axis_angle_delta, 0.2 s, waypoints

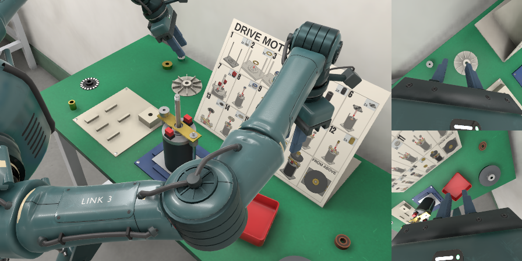R 559 -240 1046, -1 0 -100, 2 -100 0, 26. L 572 297 916, 44 -20 -87, -51 -86 -5, 42. Base. Camera 186 -603 1587, 30 62 -73, 90 -43 0

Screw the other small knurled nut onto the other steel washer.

right position: 0.0 0.0 0.0
left position: 1.8 3.2 -2.1; rotation: -0.13 -0.15 0.98 16.7
